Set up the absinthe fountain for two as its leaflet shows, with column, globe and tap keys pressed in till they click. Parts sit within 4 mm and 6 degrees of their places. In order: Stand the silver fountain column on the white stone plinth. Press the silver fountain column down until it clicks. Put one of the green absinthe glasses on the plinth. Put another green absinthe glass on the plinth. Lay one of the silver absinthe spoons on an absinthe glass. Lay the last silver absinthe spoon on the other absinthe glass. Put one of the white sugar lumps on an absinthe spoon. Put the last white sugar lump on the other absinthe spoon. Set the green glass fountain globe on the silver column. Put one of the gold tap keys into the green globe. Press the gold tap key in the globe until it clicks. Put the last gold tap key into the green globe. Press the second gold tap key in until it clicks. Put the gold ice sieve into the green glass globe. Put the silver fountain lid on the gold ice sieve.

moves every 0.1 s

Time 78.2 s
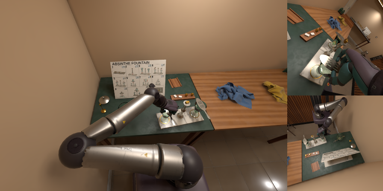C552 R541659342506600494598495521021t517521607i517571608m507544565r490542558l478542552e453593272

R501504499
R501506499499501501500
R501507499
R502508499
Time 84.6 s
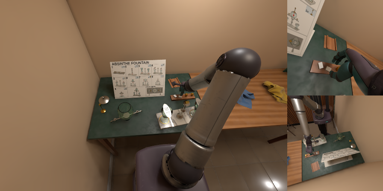C553 R576678395500600500522500598029t515525624i524569626m506569626r490540566l479539559e569553318

R504515500
R501510499500499500500
R500506499500499500500
hold
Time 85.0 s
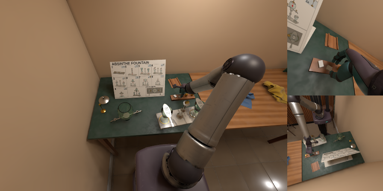C553 R577682395500600500520500598029t515525624i524569626m506569626r490540566l479539559e575557319

hold
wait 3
R499499498
hold
hold
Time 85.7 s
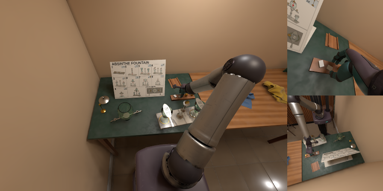C553 R577683395500600500519500598029t515525624i524569626m506569626r490540566l479539559e575557318

hold
R499505499
R498510499
R498515499
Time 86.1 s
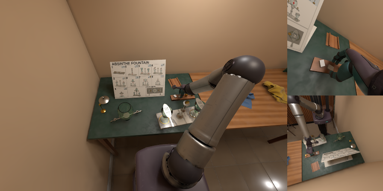C553 R576685395500600500519500598029t515525624i524569626m506569626r490540566l479539559e576559319

R499515499
R499512499
R500509499
hold
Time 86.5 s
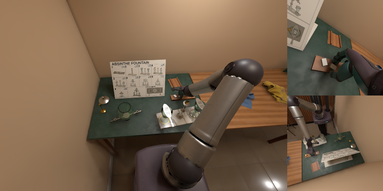C553 R576689395500600500519500598029t515525624i524569626m506569626r490540566l479539559e579562321

R500502499
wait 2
Rt500504501i500494500m500494500
hold
Rt500505500i500493499m500494499
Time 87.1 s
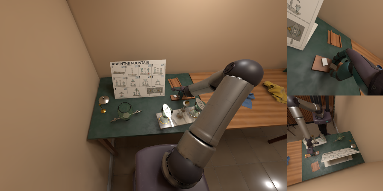C553 R576690395500600500519500598023t515527625i524565626m506565626r490540566l479539559e580563321

Rt500506499i500493499m500494499
Rt500506500i500494500m500495500
Rt500501500m500496500
Rt500503499i499500500m500500499
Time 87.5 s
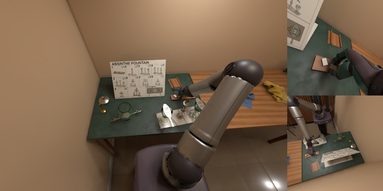C553 R576689395500600500519500598015t515530625i524559626m506560626r490540566l479539559e580563321

Rt500507497i499499498m500499498r500500497l500500498
Ri499499499m500499499
Rt501508498i500496499m500496499r500500497l500500497
Rt501506499r500500497
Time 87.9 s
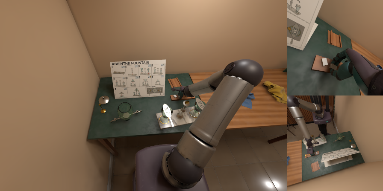C553 R576690395500600500519500598014t515531624i524561626m506561625r490540563l479539557e580563321

Rr500500497l500500498
Rl500501498
hold
R499496499t500507499r500501498l500501499
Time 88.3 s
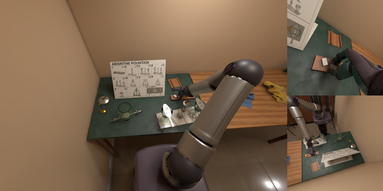C553 R576690395500600500519500598014t515530624i524559626m506560625r490540561l478540555e580563321

R499491499
R500483498500498500500
R501476496500495500500
R503471494500491500500
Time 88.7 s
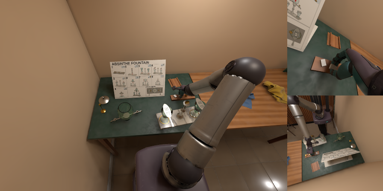C553 R576685395500600500517500599014t515530625i524559626m506560625r490541559l478540554e578559319

R504470491500486500500
R505470489500482500500
R506471488500479500500
R507473487500478500500
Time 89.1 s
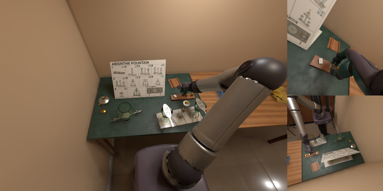C553 R578676392500600500501500600014t515530625i524559626m506560625r490541559l478540554e581554309

R507475486500477500500
R507475486500477500500
R507475485500478501500
R507476485500478501500
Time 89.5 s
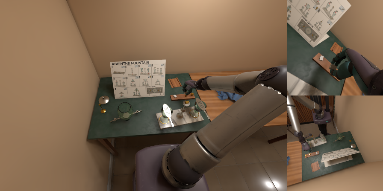C553 R580665387500600500470500595014t515530625i524559626m506560625r490541559l478540554e588552299

R507476484500478501500
R507477484500477500500
R508476484500477500500
R508477483500477500500
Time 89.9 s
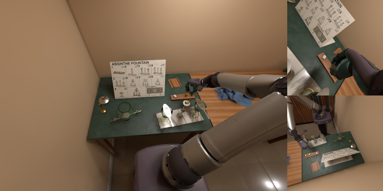C553 R583657382500600501444500583014t515530625i524559626m506560625r490541559l478540554e592552291

R508477483500478501500
R508478482499478501500
R507478483499478500500
R508478482499478500500
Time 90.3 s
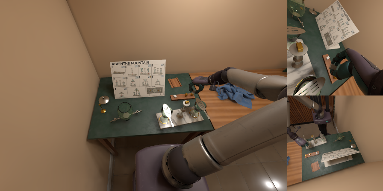C552 R586649376500600500424500565014t515530625i524559626m506560625r490541559l478540554e594552287

R508478482500477500500
R509479481500477500500
R509480480500477501500t501508498m500497499r500501500
R510482479499478500500
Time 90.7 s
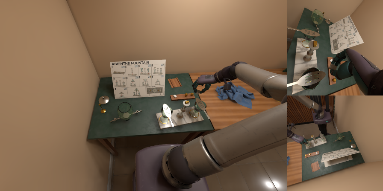C552 R589642370500600501409500541014t515531625i524559626m506560625r490541559l478540554e595553285

R510485478499478500500
R511491477499478500500
R511499477500477500500
R510509479500478500500
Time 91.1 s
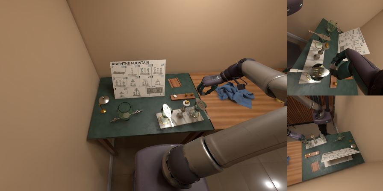C552 R593638363500600500402500518014t515531625i524560626m506560625r490542559l478540554e597554284

R507517483500478500500
R504523488499480500500
R502527493499482500500
R501526496499486500500
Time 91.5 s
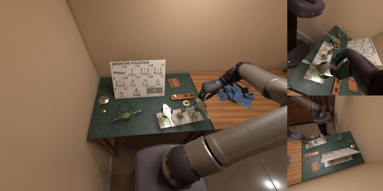C552 R596644357500600500400500491014t515531625i524560626m506560625r490542559l478540554e601560287

R500523497500491500500
R500517498500495500500
R499512498
R499506499500498500500
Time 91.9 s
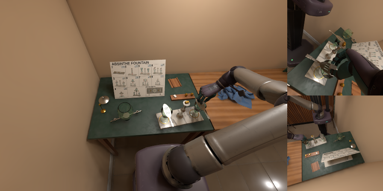C553 R596653357499600500402499480014t515531625i524560626m506560625r490542559l478540554e603564289

hold
R499500499
hold
hold
R498501498501503499500
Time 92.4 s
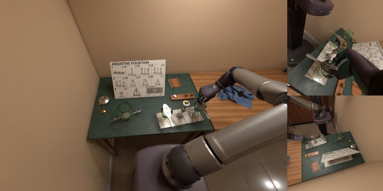C553 R596654357499600500402499479014t515531625i524560626m506560625r490542559l478540554e604564290

R498503498501504498500
R498505498501504498500
R498506499501503499500
R499507499
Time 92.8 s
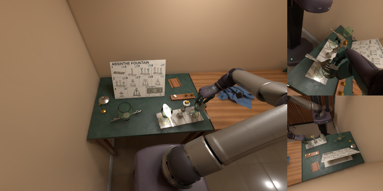C552 R596656357501600501401501484014t515531625i524560626m506560625r490542559l478540554e603563289

R499507499
R499505499
hold
hold
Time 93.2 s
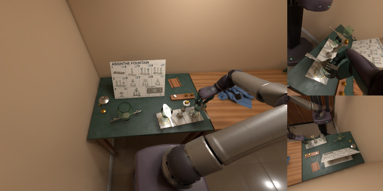C553 R595658357501600501401501484014t515531625i524560626m506560625r490542559l478540554e604564289

hold
Rt501505499i499497499m500497499
Rt500502500i500499500m500499500
Rt500499500i500501500m500501500
Rt500497500i500503500m500503500
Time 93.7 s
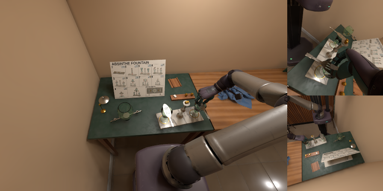C553 R595658357501600501401501484017t515529625i524561626m506561626r490542559l478540554e604564289

Rt500495500i500505500m500505500
Rt500493500i500509500m500508500r500500502l500500502
Rt500496500i500507500m500506500r500500503l500500503
Rr500501503
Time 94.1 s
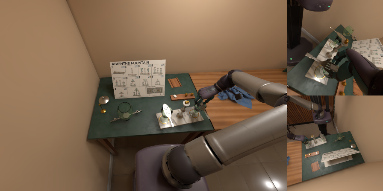C553 R595658357501600501401501484031t515523625i524569626m506569625r490542562l478540556e604564289

Rt500501499r500500502
Rr500500502l500500502
R499498499
R499492499r500500502
R498484500r500499501l501499501
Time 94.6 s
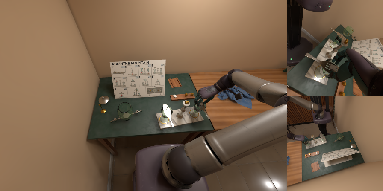C553 R595657357501600501401501484030t515524624i524570626m506569626r490542564l478540558e604564289

R496478503
R491477510500499500500r500499501
R483485521500496500500
R475496532500494500500
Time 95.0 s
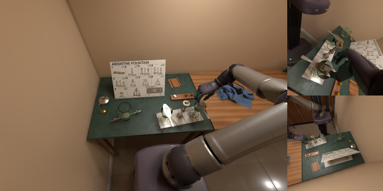C552 R594650359501600501401501483030t515524624i524570626m506569626r490541565l479539559e601562291

R469506541500491500500
R466513546500490500500
R465518547500489500500
R466522545500489500500
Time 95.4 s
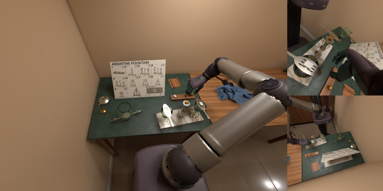C553 R582654376501600501404501471030t515524624i524570626m506569626r490541566l479539559e599569306

R467527543500488500500
R469532540500488500500
R473539534500489500500
R478543528500490500500
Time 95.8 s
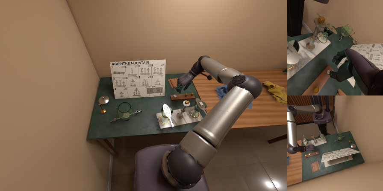C553 R572663389500600500409500459030t515524624i524570626m506569626r490541566l479539559e593582324

R485541519500492500500
R491536511500493500500
R495528505
R497520501
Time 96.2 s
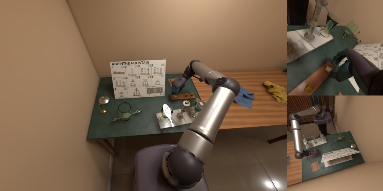C553 R567677396500600499413499450030t515524624i524570626m506569626r490541566l479539559e588594332

R499513500501499500500
R499508499
R500504500
hold
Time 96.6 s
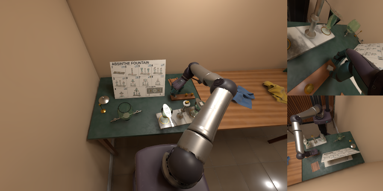C553 R567682396500600500414499449030t515524624i524570626m506569626r490541566l479539559e588596333

hold
hold
R499505499
R498510499501500499500
R498514499
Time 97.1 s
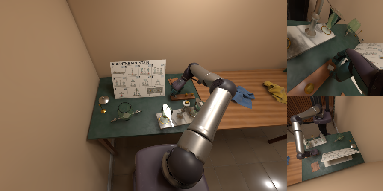C553 R567684397500600500414500449030t515524624i524570626m506569626r490541566l479539559e588597334

R499514499
R499513499
R500509500
R500505499
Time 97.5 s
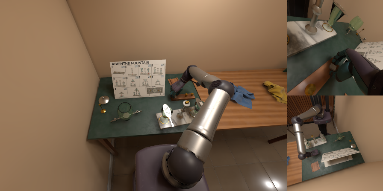C553 R566689397500600500414501449030t515524624i524570626m506569626r490541566l479539559e588600334

hold
hold
hold
Rt500504500i500494500m500495500
hold
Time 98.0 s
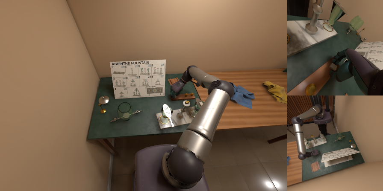C553 R566690397500600500414501449028t515525624i524569626m506568626r490541566l479539559e588600334

Rt500504500i500494500m500494500
Rt500504500i500494500m500494500
Ri500494500m500494500
Rt500503500i500493499m500494499
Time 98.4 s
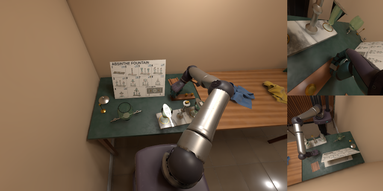C553 R566690397500600500414501449016t515530624i524561626m506561626r490541566l479539559e588600335

Rt499500500i499497499m500499499
Rt500506499i499497499m500498499r500500499l500500499
Rt501507498r500500497l500500497
Rt501508498m500497499
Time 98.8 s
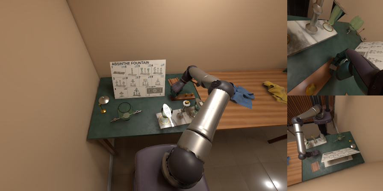C553 R566690397501600500414501449015t515530624i524559626m507560625r490541564l479539558e588600335

Ri500497499r500500497
Rt501506499r500500497l500501498
Rl500501498
hold
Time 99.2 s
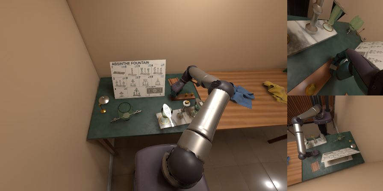C553 R566690397500600500414501449014t515530624i524559626m507560625r491541561l478540555e588600334

R499499499r499501498l500500499
R499494499e502501499
R499488499
R499480498
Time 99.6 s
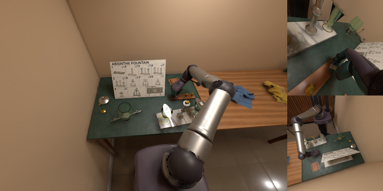C553 R566687396501600500414501449014t515530625i524559626m507560625r490541559l478540554e588600334

R498473496500501500500
R495464491500503500500
R492456484500505500500
R487452475500507500500
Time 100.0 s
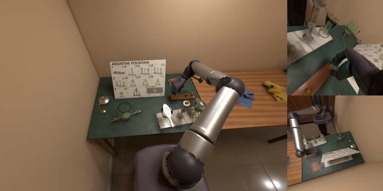C553 R564674393501600501412501452014t515530625i524559626m507560625r490541559l478540554e590590330

R482452467500508500500
R478457460500508501500
R476462455499508501500
R474466452499508501500
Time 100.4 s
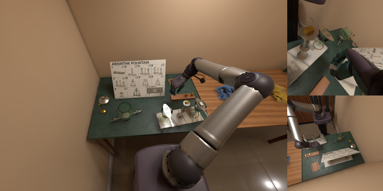C553 R557659379500600500408501461014t515530625i524559626m507560625r490541559l478540554e593572317

R474470449499509500500
R473473448500509500500
R472477447500508500500
R472481447500508501500t502507498i499497499m499497499
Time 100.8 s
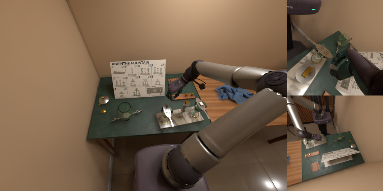C553 R547650361501600501404501471014t515530625i524559626m507560625r490541559l478540554e591556301

R473487449499508501500
R476496456499506501500
R481505464500504500500
R488511476500502500500
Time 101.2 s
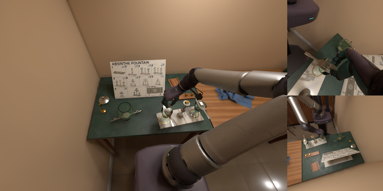C552 R539649347501600500402501478014t516530624i524560626m506559625r490541559l478540554e587547289

R494513486
R497511494500501501500
R499509498
hold
